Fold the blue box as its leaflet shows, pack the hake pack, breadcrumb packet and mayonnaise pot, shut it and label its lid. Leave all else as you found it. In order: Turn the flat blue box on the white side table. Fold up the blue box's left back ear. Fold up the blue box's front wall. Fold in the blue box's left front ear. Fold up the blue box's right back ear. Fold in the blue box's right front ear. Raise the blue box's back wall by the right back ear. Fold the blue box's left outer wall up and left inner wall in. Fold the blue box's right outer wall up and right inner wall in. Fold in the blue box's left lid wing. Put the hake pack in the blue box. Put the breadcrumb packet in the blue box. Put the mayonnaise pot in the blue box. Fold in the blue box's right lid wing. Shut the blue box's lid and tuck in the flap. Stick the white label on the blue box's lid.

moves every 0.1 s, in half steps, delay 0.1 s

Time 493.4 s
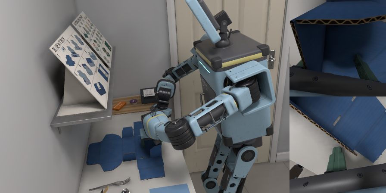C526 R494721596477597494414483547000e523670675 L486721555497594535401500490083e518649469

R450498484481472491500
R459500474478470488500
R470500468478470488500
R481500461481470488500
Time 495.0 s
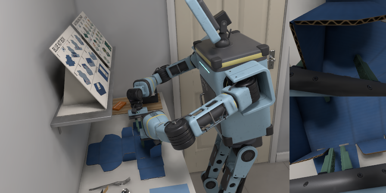C526 R470717587508597479401505488022e510662662 L485721555496594535401500490083e518649469

R437496508521500495540
R433502491519500493540
R436500491518500495531
R460500494
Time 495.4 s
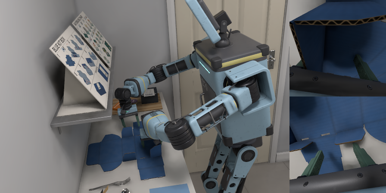C526 R457715591513599497401513489079e502656649 L485721555496594535401500490083e518649469

R486502498504500501500
hold
hold
R496504472500498500500 L504522501
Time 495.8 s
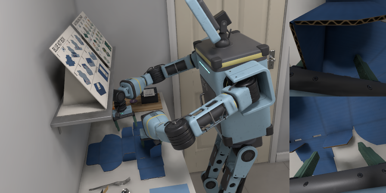C526 R452715590514599502402514489096e500655642 L485721555496594535401500490083e518649469

R497506449 L504526501
R508506459500498500500e497496473 L506528500
R513506485
R513502501
